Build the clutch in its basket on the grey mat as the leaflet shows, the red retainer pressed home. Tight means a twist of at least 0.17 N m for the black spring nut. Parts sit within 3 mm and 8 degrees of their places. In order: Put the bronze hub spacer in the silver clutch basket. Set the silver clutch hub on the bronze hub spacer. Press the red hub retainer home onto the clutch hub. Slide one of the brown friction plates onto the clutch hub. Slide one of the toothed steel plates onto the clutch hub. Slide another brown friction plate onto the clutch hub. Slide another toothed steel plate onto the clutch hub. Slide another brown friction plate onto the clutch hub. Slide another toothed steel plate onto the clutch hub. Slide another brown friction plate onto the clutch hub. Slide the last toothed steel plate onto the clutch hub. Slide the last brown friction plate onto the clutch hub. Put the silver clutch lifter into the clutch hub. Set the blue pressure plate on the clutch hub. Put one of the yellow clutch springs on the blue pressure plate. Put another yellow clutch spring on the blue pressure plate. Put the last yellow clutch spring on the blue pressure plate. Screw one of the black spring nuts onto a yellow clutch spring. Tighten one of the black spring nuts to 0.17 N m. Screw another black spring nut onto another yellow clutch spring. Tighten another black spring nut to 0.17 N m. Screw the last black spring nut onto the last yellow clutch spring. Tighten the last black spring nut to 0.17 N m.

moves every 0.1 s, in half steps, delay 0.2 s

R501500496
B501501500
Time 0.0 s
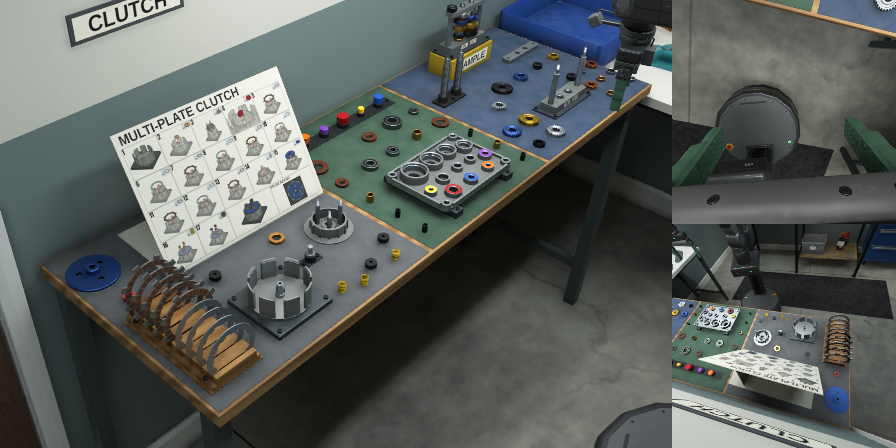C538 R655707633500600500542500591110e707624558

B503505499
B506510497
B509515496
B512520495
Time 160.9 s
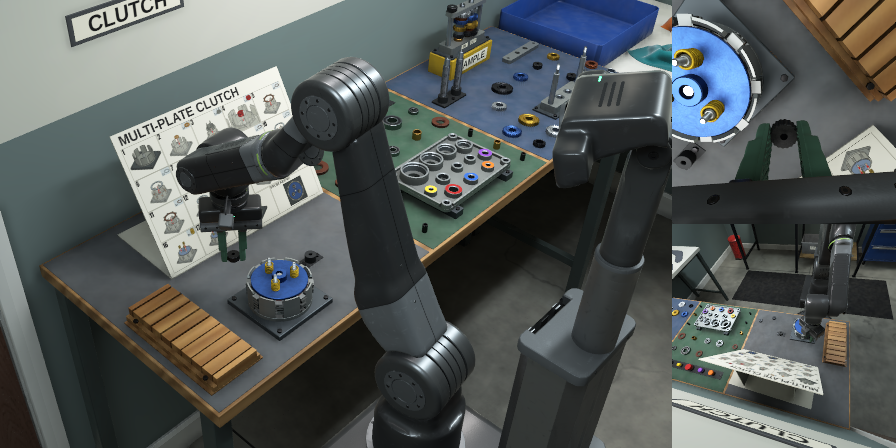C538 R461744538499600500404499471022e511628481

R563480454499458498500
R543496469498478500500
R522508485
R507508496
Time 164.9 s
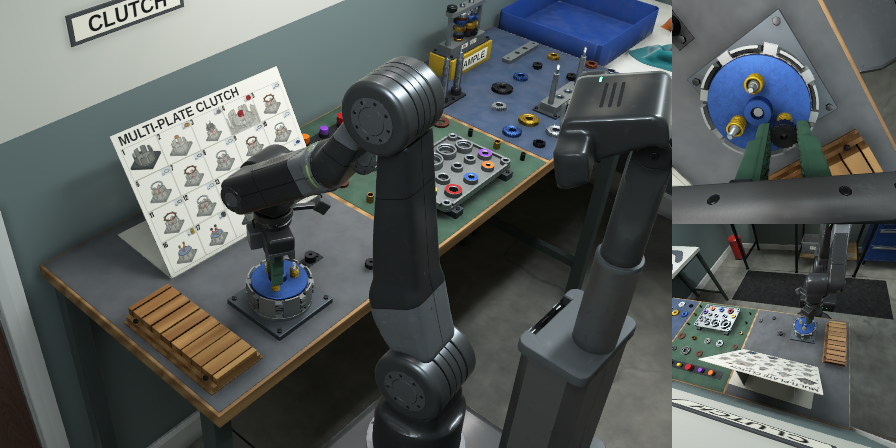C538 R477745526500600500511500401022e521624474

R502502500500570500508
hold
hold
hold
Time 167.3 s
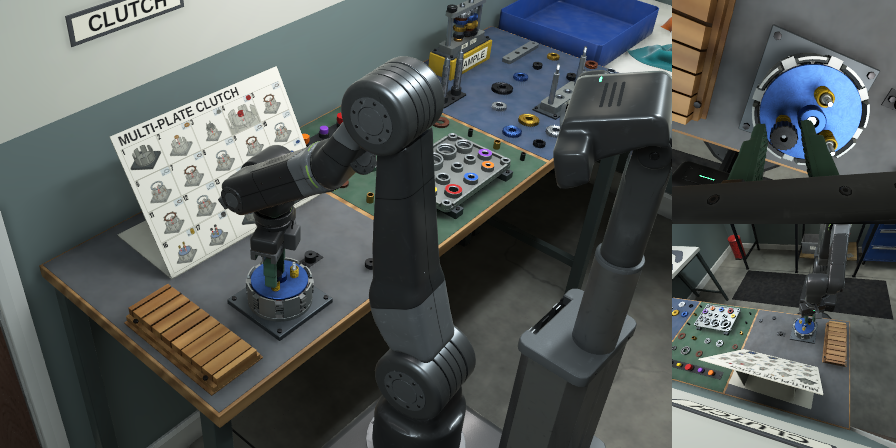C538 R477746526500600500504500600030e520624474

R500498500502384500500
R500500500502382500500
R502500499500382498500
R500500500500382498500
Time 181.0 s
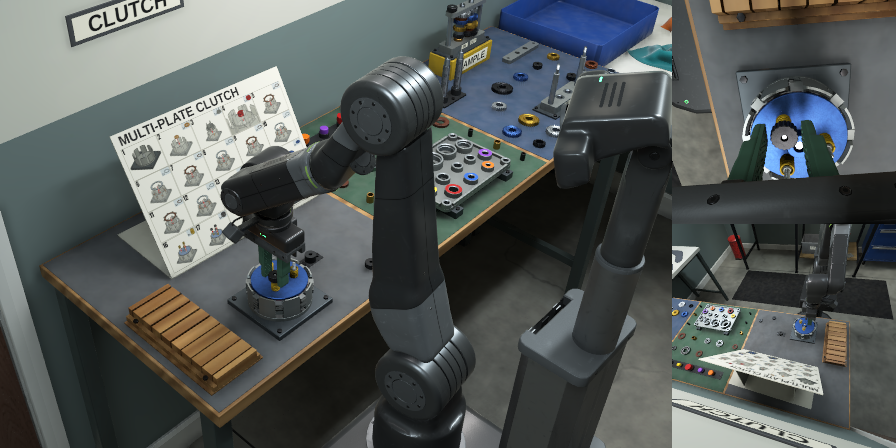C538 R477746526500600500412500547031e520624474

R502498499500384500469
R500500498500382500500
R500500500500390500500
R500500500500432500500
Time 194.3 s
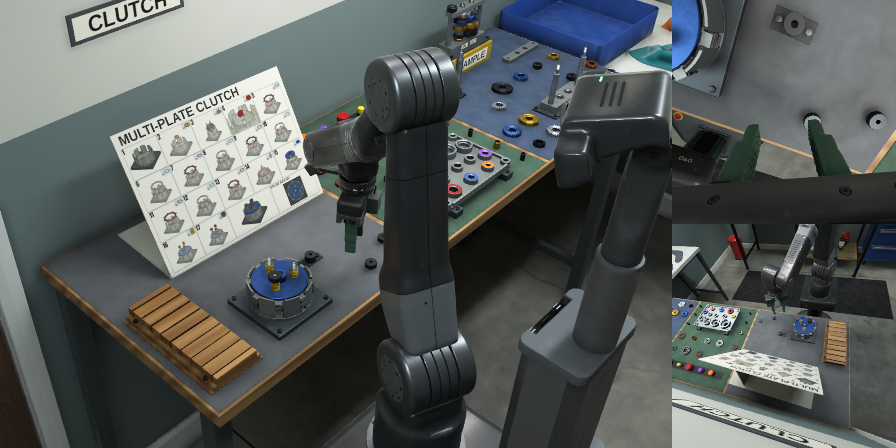C538 R517749556499600500511500599043e527627491

R514544510
R504524499
hold
hold
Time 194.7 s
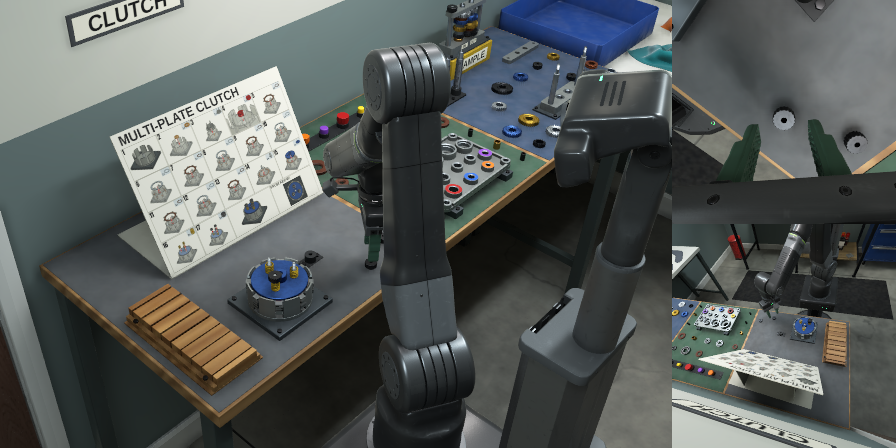C538 R523759561500600499489500599043e526630501

hold
hold
hold
R499500498
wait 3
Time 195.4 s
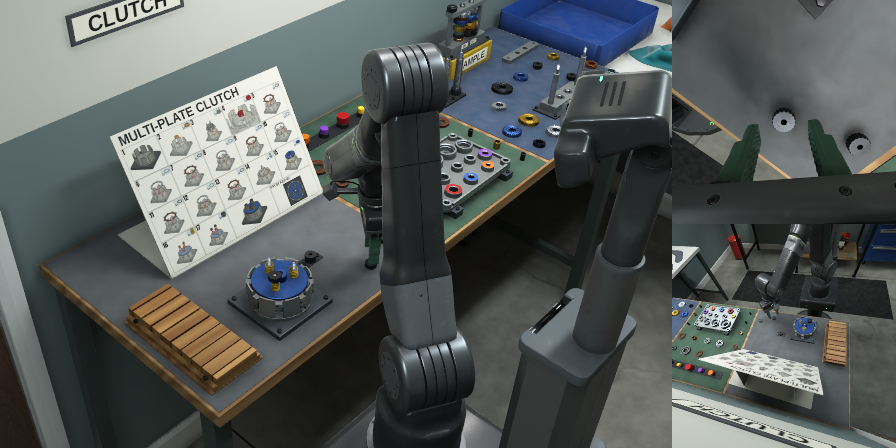C538 R523759561500600500489500599043e526630500

R500514498500498500500
R500528498
R500532498
R500528498
R500516498
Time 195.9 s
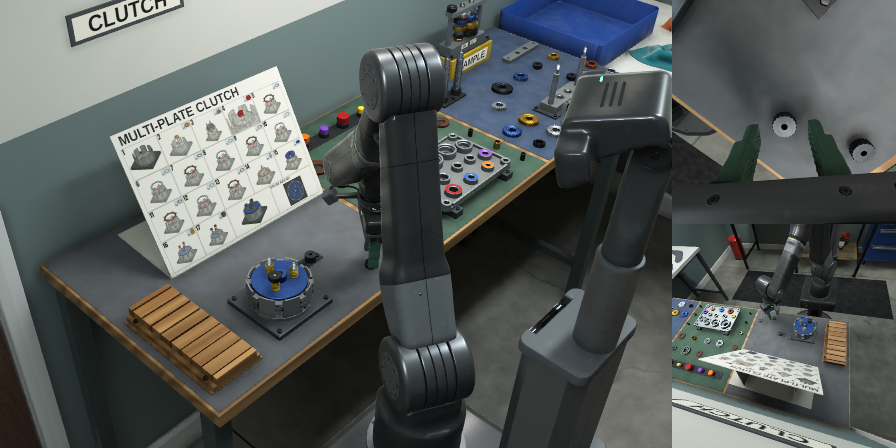C538 R523764561500600500488500599043e524632504

hold
hold
R500498498502500500460
R500500498500500500460
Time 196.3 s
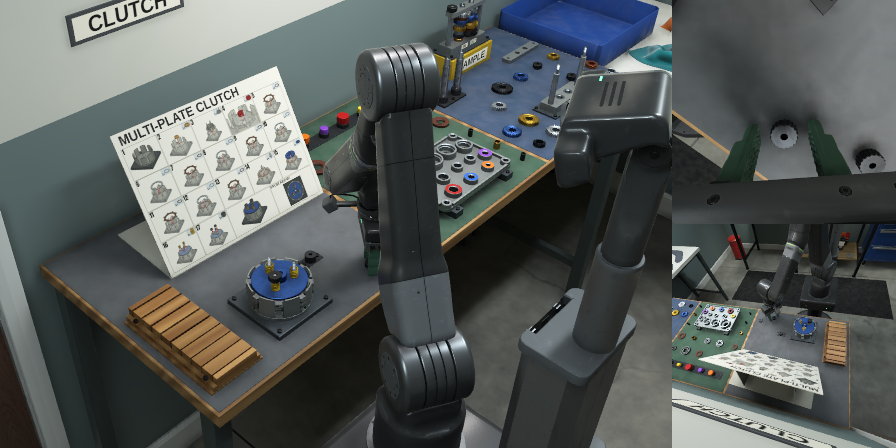C538 R523767561500600500488500599043e524633506

R500500498500500500460
R500500500500500500460
R500498498500500500477
hold
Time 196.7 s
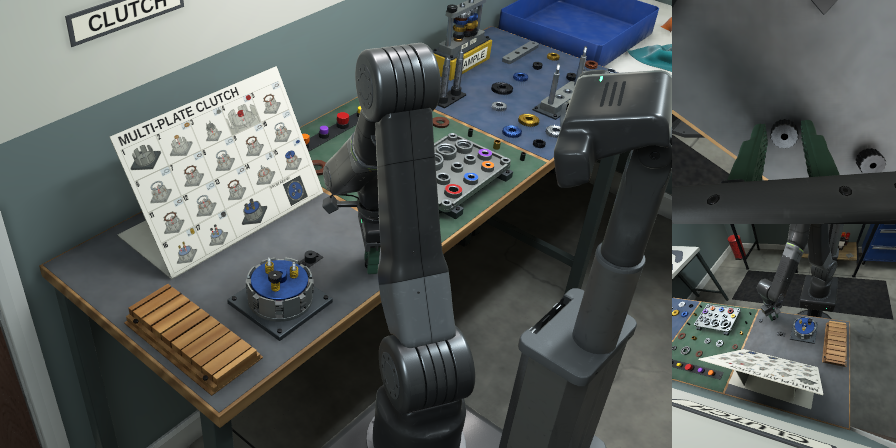C538 R523767561500600500488500599023e524633506

hold
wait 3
R497476497500498500500
R489452493500490500500
R473440485502466500500
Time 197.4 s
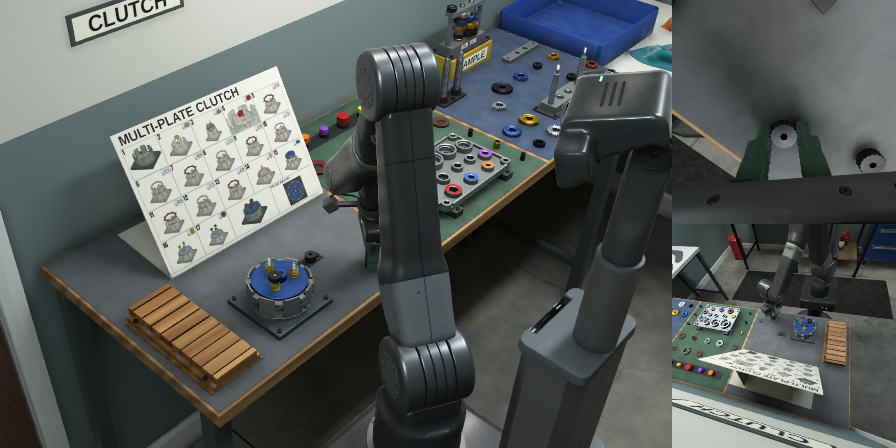C538 R523765560500600500488500599022e524632505

R454442478500442500500
R445452474500426500500
R443462471500418500500
R443468471500416500500
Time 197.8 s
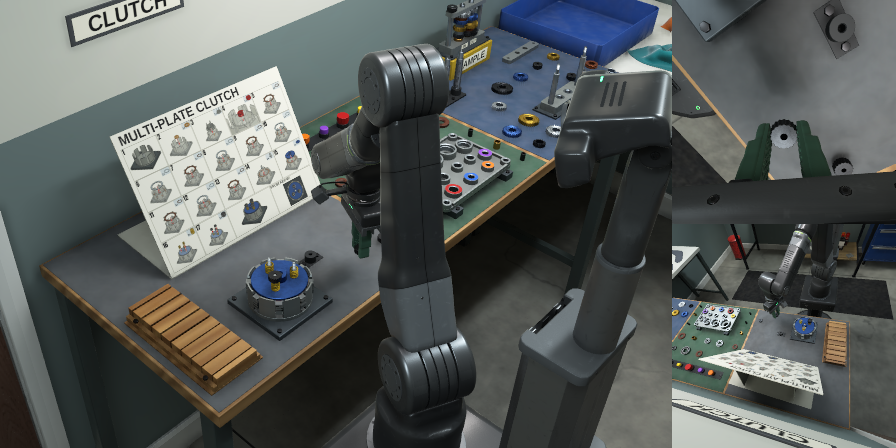C538 R514753557500600500450500587022e525628493

R441470471500416500500
R441474471500414500500
R439476470500414500500
R439476470500416502500
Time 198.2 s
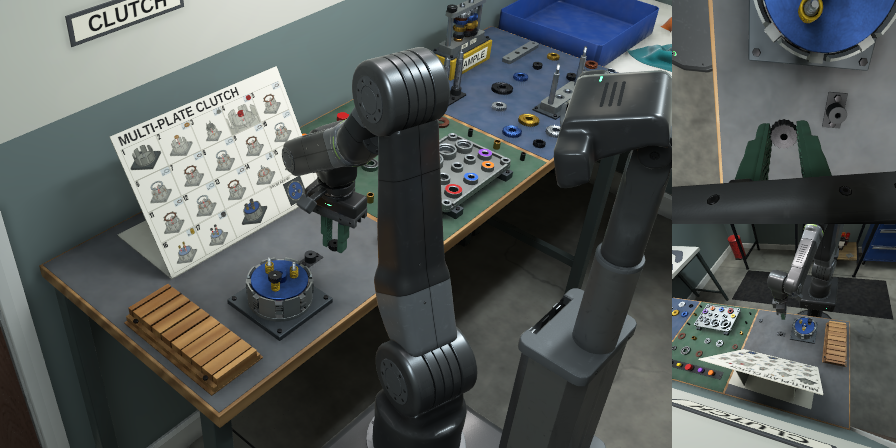C538 R501746550501600501408500538022e523626485

R439476470498416501500
R439478470500414500500
R436480469500418500500
R434480469500434502500
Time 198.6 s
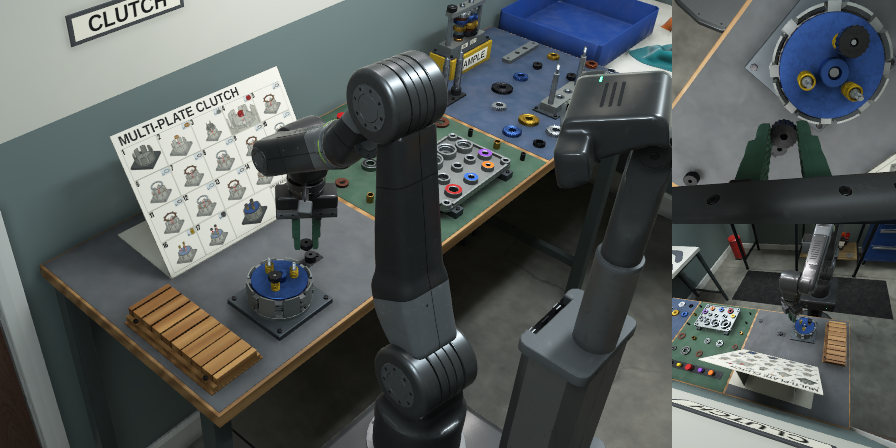C538 R487742544501600500404501473022e522625480

R437484470500454502500
R458498479500478500500
R480508489500494500500
R493508496
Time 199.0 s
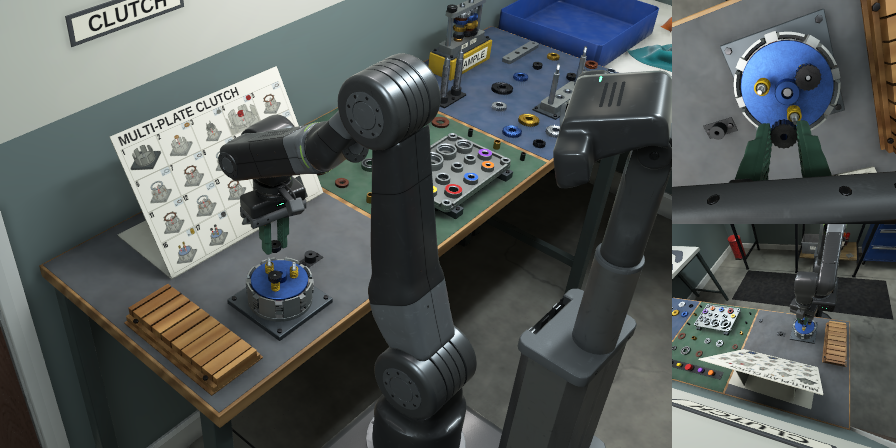C538 R474739538500600501420501441022e519625478

hold
hold
hold
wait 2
R504500501
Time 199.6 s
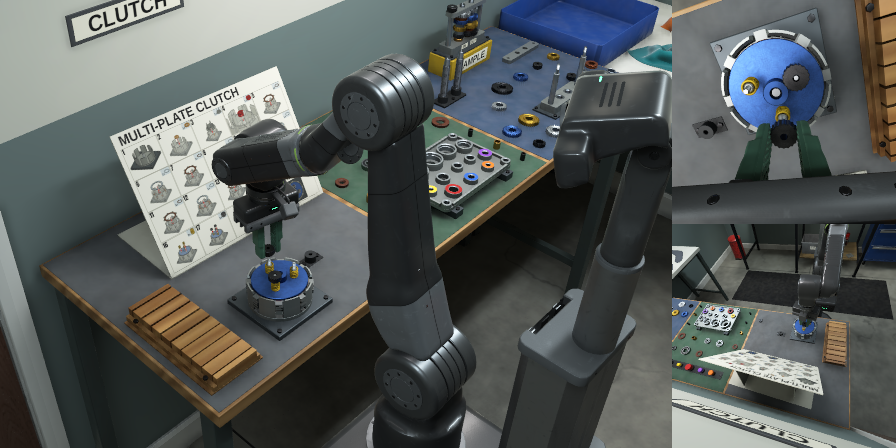C538 R473740538500600501420500440022e518625478

hold
hold
hold
R500508498
R500518498498500500500
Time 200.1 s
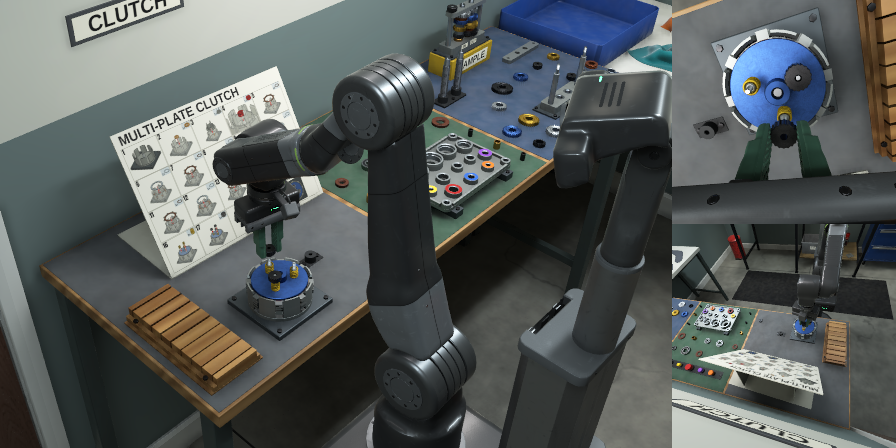C538 R474740538500600501420500440022e518625478

R500522500
R502522500
R502514499
hold
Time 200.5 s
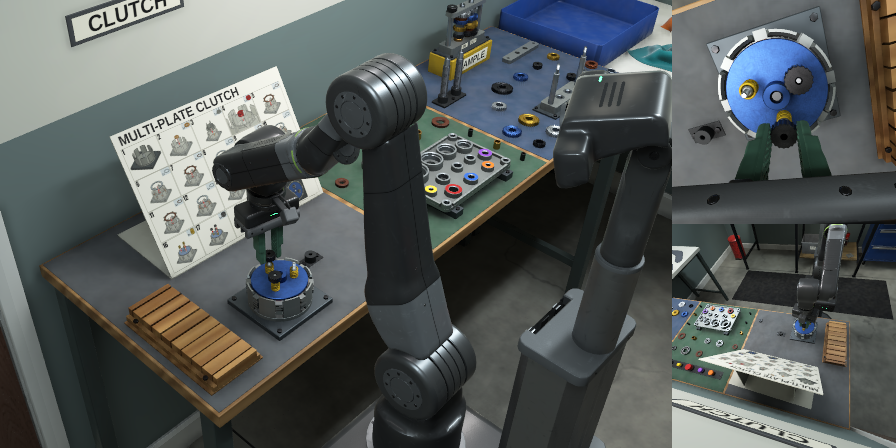C538 R473745538500600500420500440022e515627481

hold
R502500499500550500500
R502502499500600500500
R502502499500616500500
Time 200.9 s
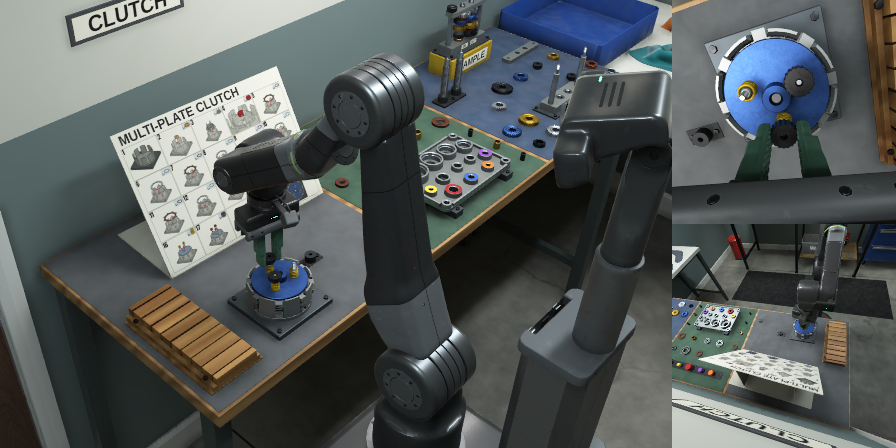C538 R473745538500600500411500454022e515627481

R502500499500618500500
R500500498500618500500
R500502498500616500500
R500502498500616500500
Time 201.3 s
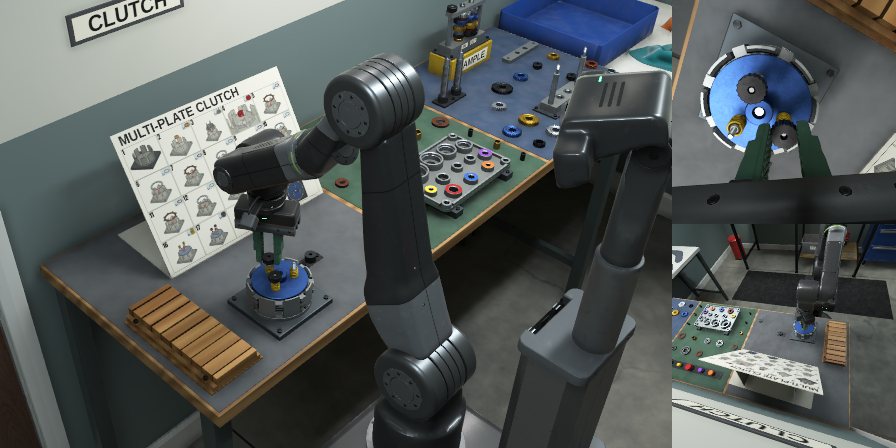C538 R473745538500600500408500540022e515627481

R500502500500618500500
R502500500500618500500
R500500500500618500500
R500500500500618500500
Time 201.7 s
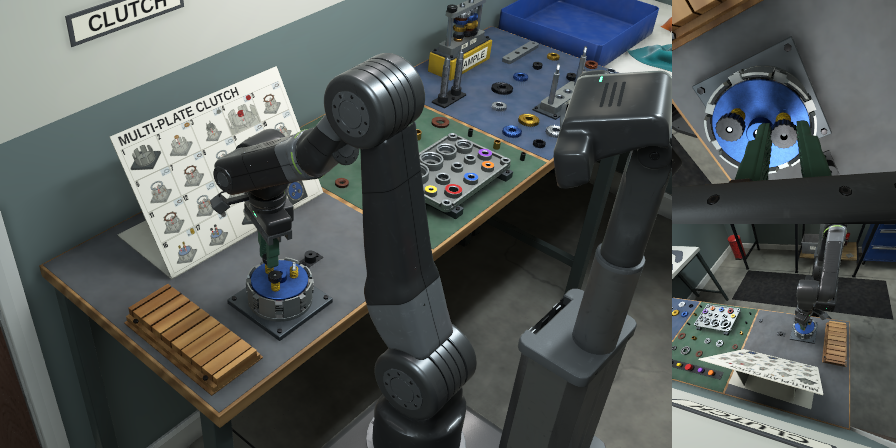C538 R474745538500600500474500597022e515627481

R500500500500616500500
R500500500500616500500
R500502500500618500500
R502502500500618500500
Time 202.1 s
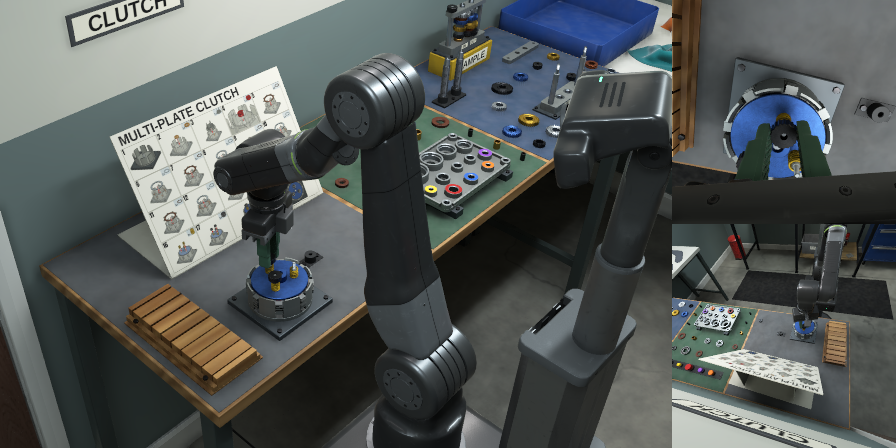C538 R473745538500600500559500581022e515627481

R502502500500618500500
R502500500500618500500
R502500500500618500500
R502500500500616500500
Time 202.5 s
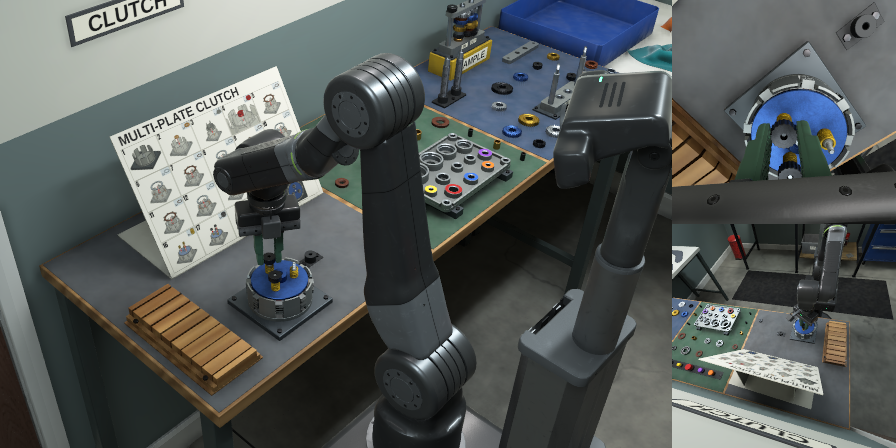C538 R473745538500600500600500503022e515627481

R502502500500616500500
R502502499500618500500
R502502499500618500500
R502502500500618500500
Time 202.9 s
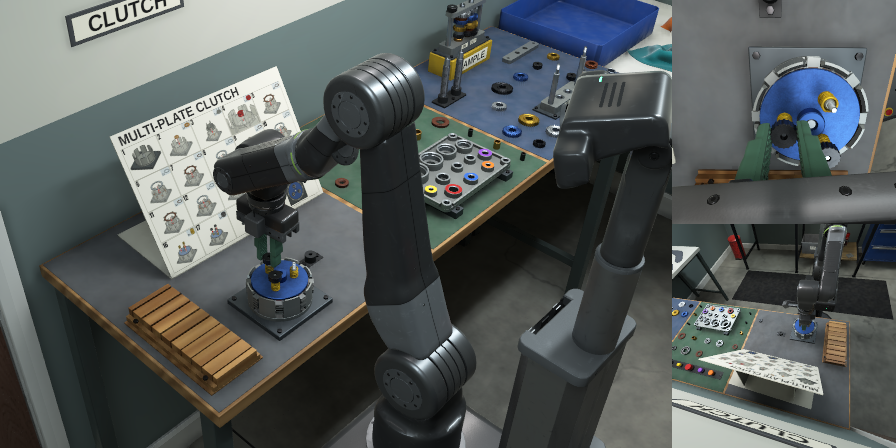C538 R473745538500600500565500424022e515627481

R502500500500618500500
R502500499500618500500
R502502499500608500510
R502502499500566500508
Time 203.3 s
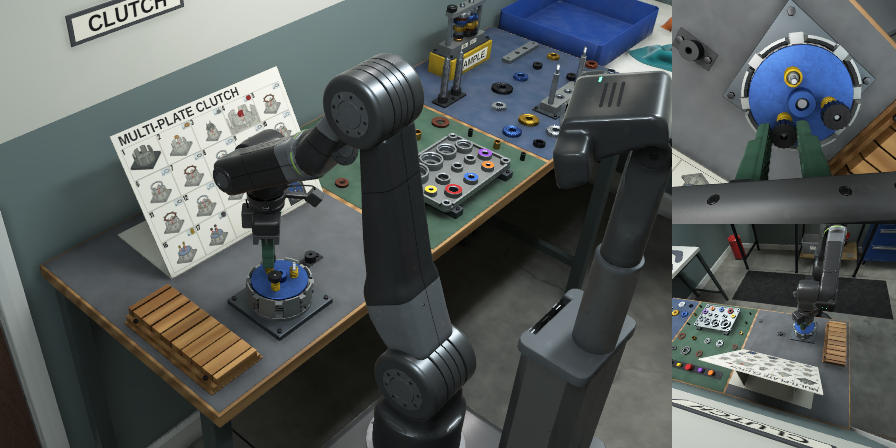C538 R473745538500600500480500402022e515627481

R502502499500524500500
hold
R500500500
R500498500
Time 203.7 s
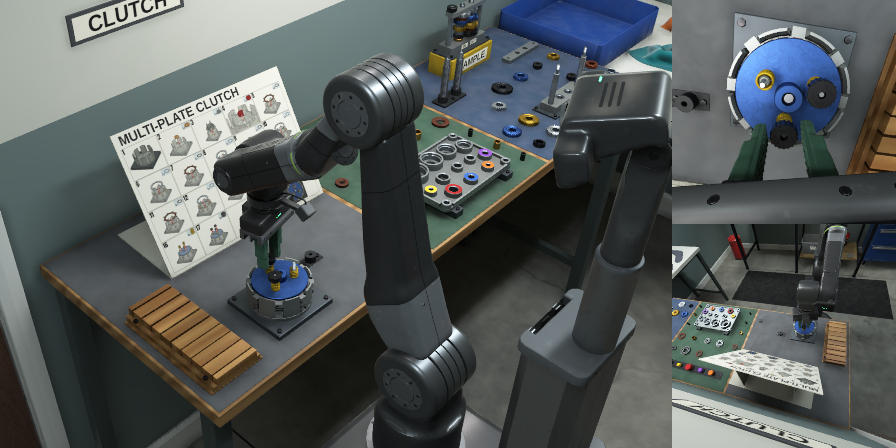C538 R474746538500600500452500412030e515627481

R500498498500490500500
R502500499500450500500
R502500500500406500500
R500498500500386500500
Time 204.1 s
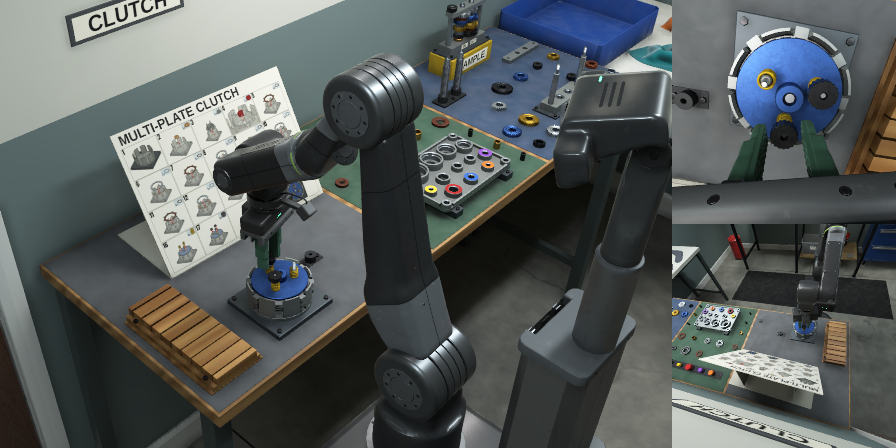C538 R474746538500600500467500405030e515627481

R500498498500384502500
R500500498500384502500
R502500499500382500500
R500498500500382500500
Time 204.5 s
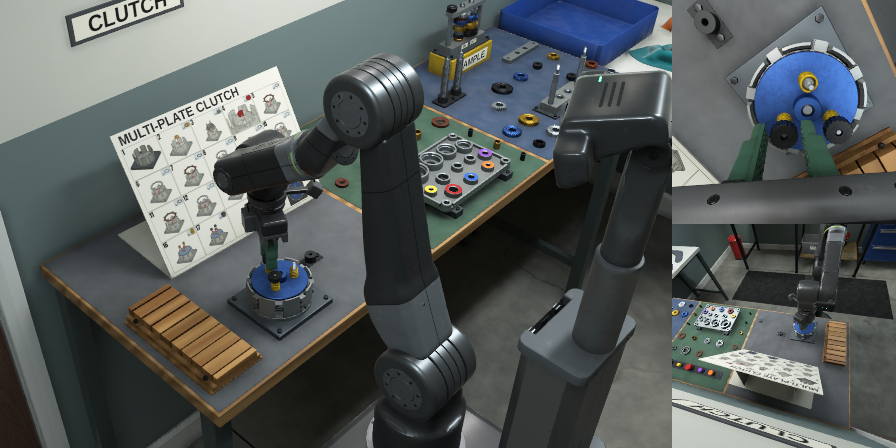C538 R474746538500600500552500415030e515627481

R500498500500382500500
R502500499500382500500
R502500499500384500500
R500498498500384500500
